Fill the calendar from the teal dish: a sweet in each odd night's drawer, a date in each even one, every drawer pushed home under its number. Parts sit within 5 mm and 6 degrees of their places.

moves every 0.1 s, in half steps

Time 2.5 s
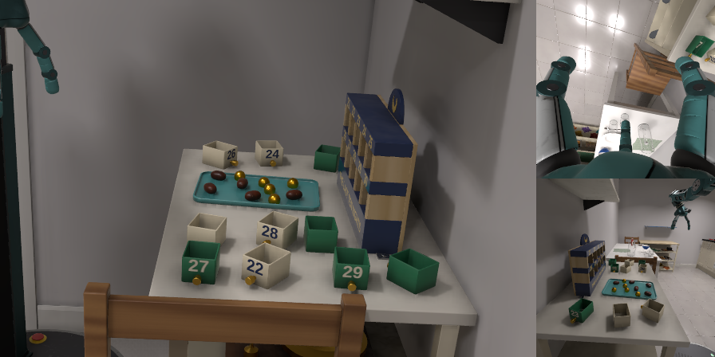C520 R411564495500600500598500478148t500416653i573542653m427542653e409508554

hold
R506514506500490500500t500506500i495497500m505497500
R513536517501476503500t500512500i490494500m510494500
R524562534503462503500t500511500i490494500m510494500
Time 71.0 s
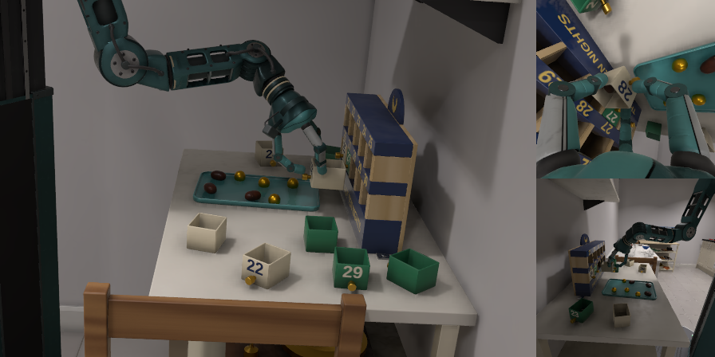C520 R530619596542591501452521585048t500462652i517510647m466520652e436569588

hold
hold
R497500501501498492500
R496500501502496482500
R496500501501496479500
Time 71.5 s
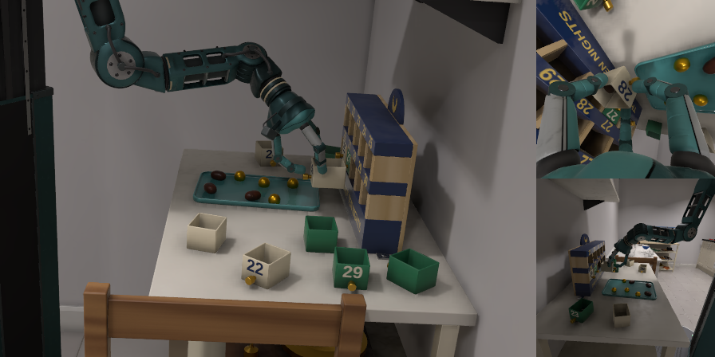C520 R530619597547588502453524585048t500462652i517510647m466520652e433570587

R500500500501498484500
hold
R503500499499500496500
hold
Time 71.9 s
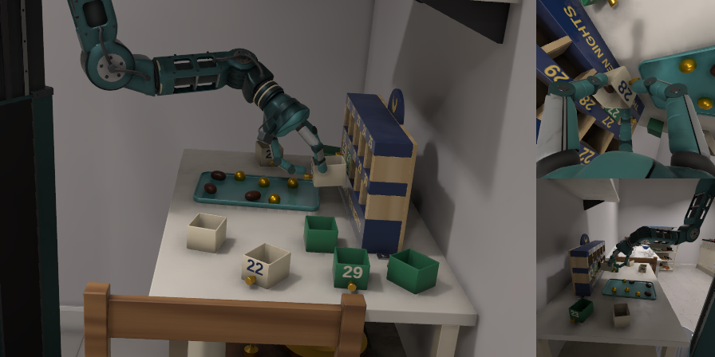C520 R531618597554584503454527584048t500462652i517510647m466520652e430571586

hold
hold
R504506501499502491500
R509510503497504484500
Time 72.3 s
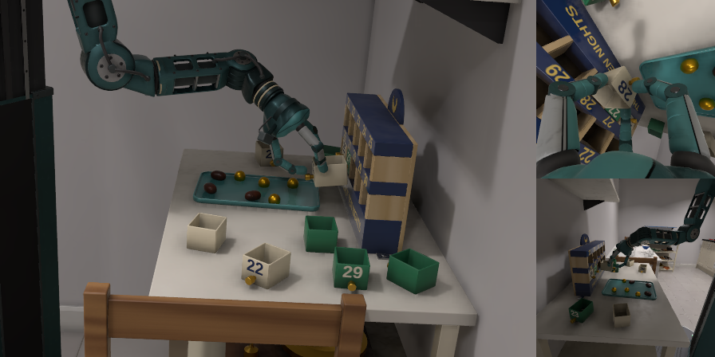C520 R531619597556583502455529585048t500462652i517510647m466520652e430571586

R514510503498504489500
R518504502
R515504501
R511506499
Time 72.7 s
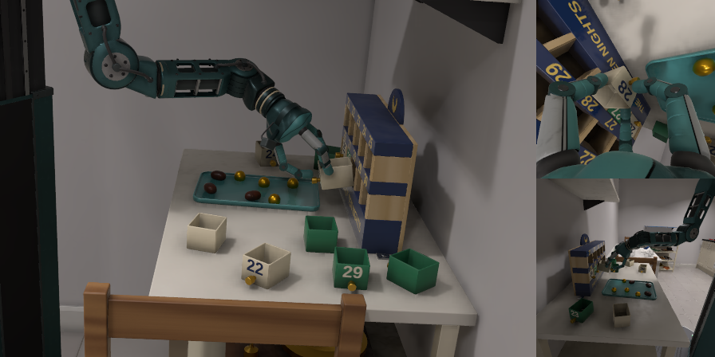C520 R534620597560580500458532585048t500462652i517510647m466520652e432571587

R509504499
R515498501499500504500
R523490501500500513500
R531484502500500519500
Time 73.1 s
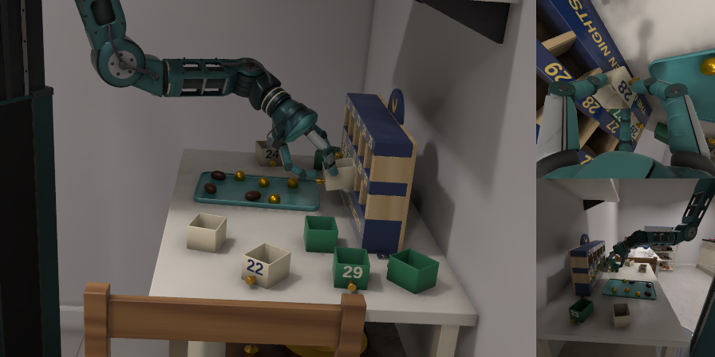C520 R537620597557582500457530585048t500462652i517510647m466519652e435569588

R535486501498500518500
R534492501498500512500
R521496501500500506500
hold
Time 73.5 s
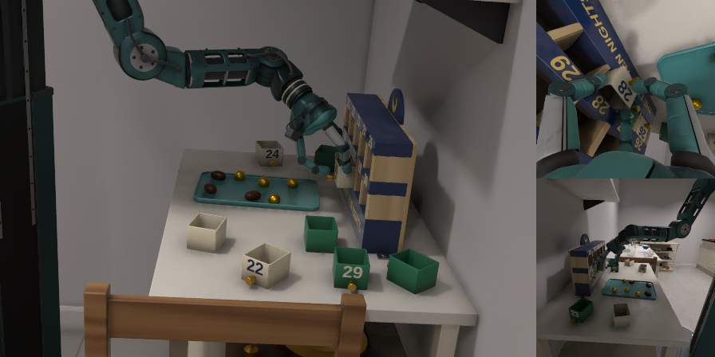C520 R543618597549587500454526585048t500462652i517510647m466519652e444566590

hold
hold
hold
Rt500507498m509495498
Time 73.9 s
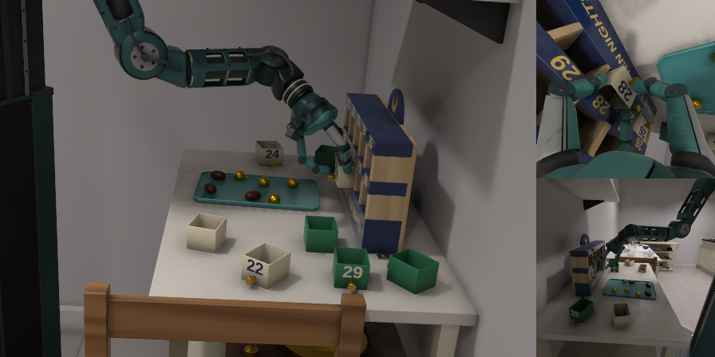C520 R543618597549587500454526585048t500462652i517510647m466519652e444566590

R500500500t500500501m500500501
Rt500499500i501501500m499500500
Rt500499500i502501500m499501500
Rt500499499i503502500m499501499
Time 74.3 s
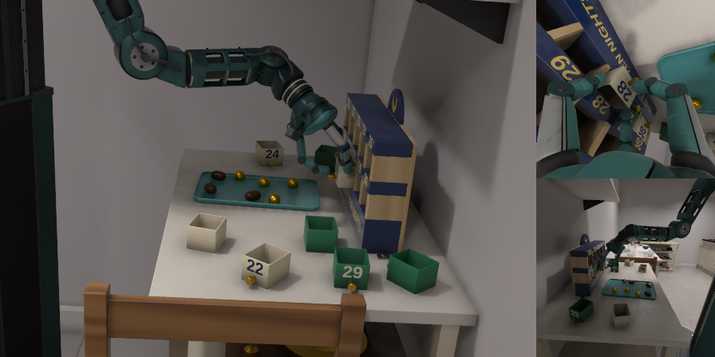C520 R543618597549587500454526585051t500459653i518510647m464521653e444566590

Rt500498500m498501500
Rt500493500i513507503m494504500
Ri517510504m495503500
Rt500497500i515509504m498501500
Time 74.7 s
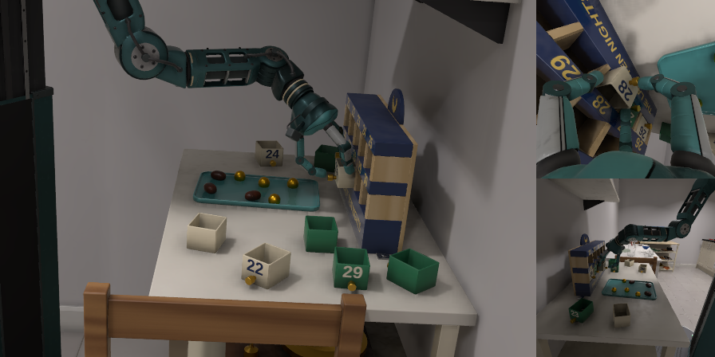C520 R543618597549587500454526585067t500454653i529517650m460523652e444566590

Rt500501500i509505502m501499500
R484500499i505503501
R452500498
R437506493500504506500
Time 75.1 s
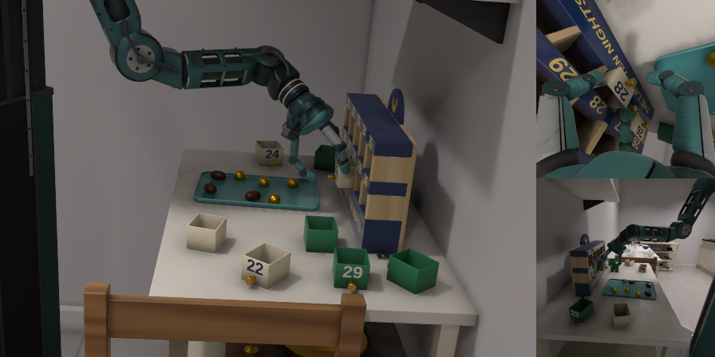C520 R539618597549587500454526585074t500454653i538522652m461523652e441568589

R451514483501508517500
R470520475502512524500
R480526472503516528500
R489524471503512522500
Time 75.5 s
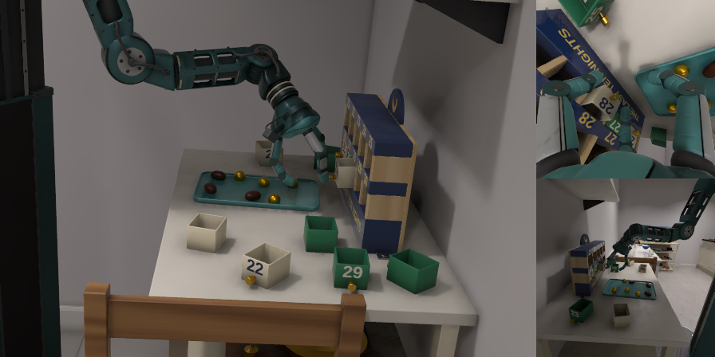C520 R530622593536593497458519589074t500454653i539522652m461523653e440568588

R499518466500506513500
R506510468
R514504484500500500500
R524500498
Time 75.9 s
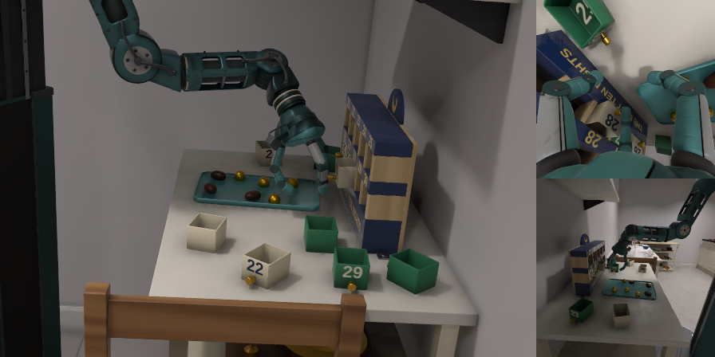C520 R531625587531595497459516590074t500454653i539522652m461523652e443567587

R537498502
R544498502
R534500501
R519500500
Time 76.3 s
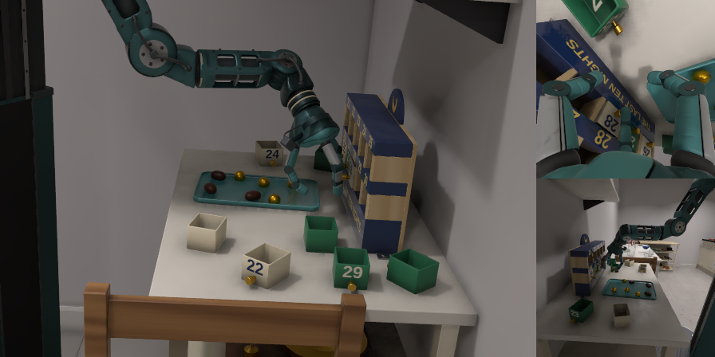C520 R539625588531595497459516590074t500454653i539522652m461523652e450564589

hold
R494498500
R485498501
R481500500
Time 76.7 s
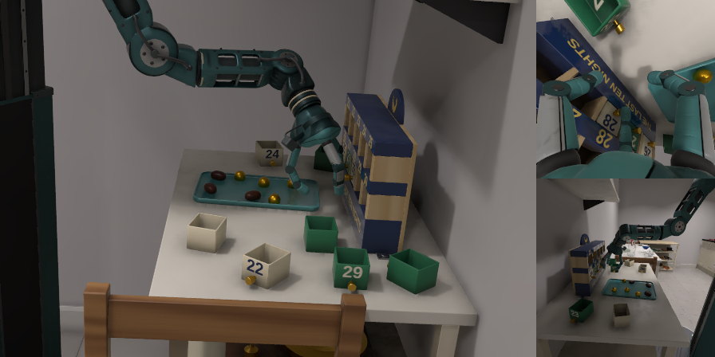C520 R538624588531595497459516590073t500454653i539522652m461522652e450564589

R485502499
R490500499
hold
R498500499
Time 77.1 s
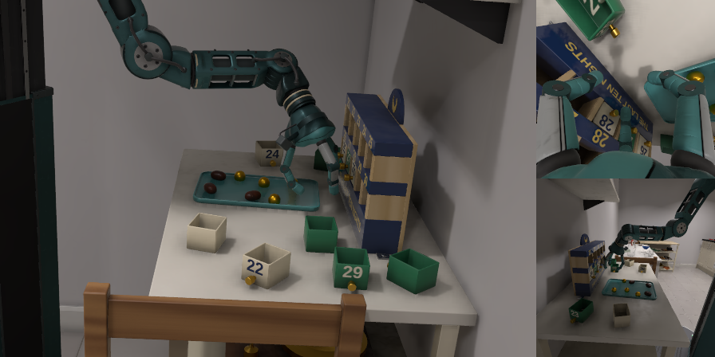C520 R536624588531595497459516590073t500454653i539522652m461522652e447565588

hold
hold
R479502512499498504500t500506500i495497500m505497500
R457502526497496509500t500512500i491495500m510494500
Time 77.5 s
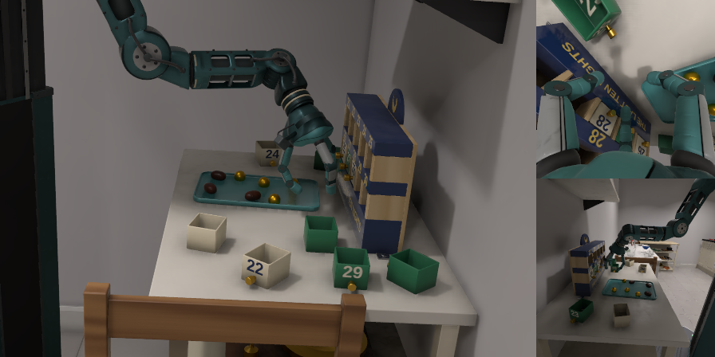C520 R533625589529596497458516589067t500458653i536521652m464521653e446565588

R432504538495494513500t500512500i490494500m510494500
R419504544494494517500t500512500i490494500m511494500
R411508550494492519500t500503499i497498499m503498499
R412510553493492521500t500507497i492495497m509495497
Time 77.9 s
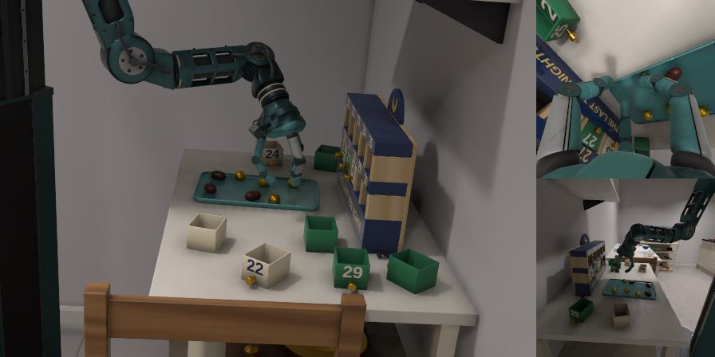C520 R516626598518598494452514586044t500470652i527515652m474515652e438568590

R419512546494492519500t500503500i497498500m502499500
R430512539494494517500t500504500i497498500m504498500
R446514528495494513500t500507498i492495497m508495497
R466510520497496509500t500500501i500500501m501500500
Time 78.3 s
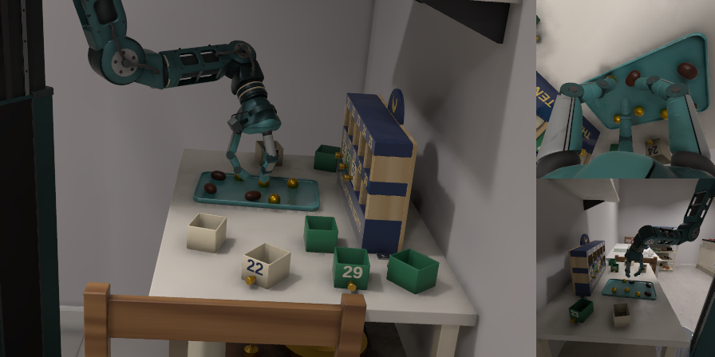C520 R503629606508599490447513584028t500477650i520511650m481511650e433570592

R482506511498498506500m497502502
Rt500496502
R499502502
hold
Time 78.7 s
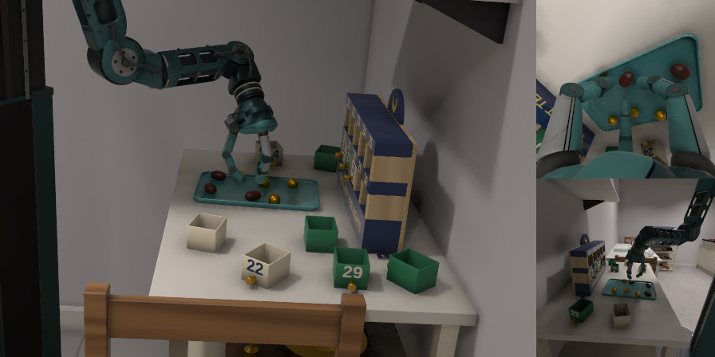C520 R501629607507599490446512583037t500473653i523513652m477513653e432570592

hold
hold
R501518498500502500500
R501538498
R498544499500502500500
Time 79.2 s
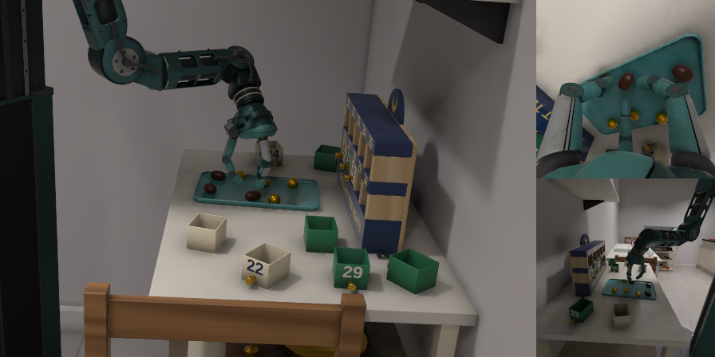C520 R501633607506599489447512584037t500473653i523513652m477513653e433570592

R500538500t500503500i498499500m503498500
R500528500t500506500i496498500m505497500
R500518500
R500508500t500506500i496498500m505497500
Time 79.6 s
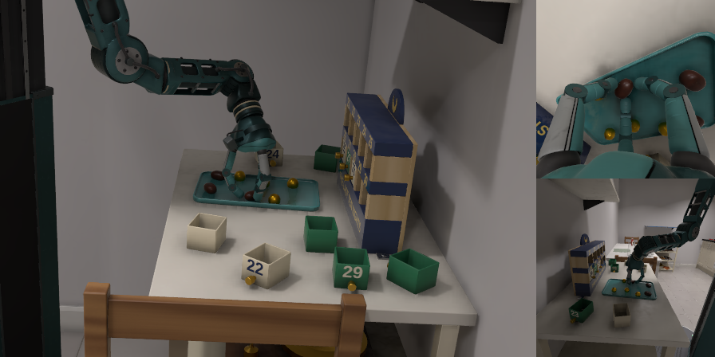C520 R501639607506599490447512584029t500478653i520512652m481511653e434569593

Rt500501500i496498500m502499500
Ri496498500m500500499
Rt500505498i497498498m505497498
Rt500508497i494496497m509495496
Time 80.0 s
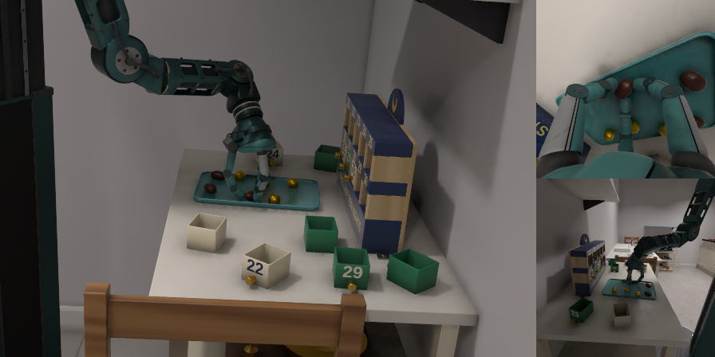C520 R501639607507599490447512584026t500479653i518511653m481511653e434569593

hold
R500498500
R498482499m507496497
R501466498500504500500
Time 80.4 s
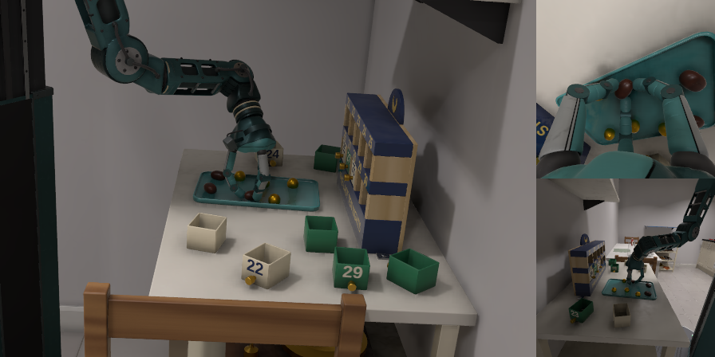C520 R501638607507599490447512584024t500480653i518510652m483510652e434569593

R505468487500524500500
R510482472502548501500
R512494460503564499500
R515500455501568498500
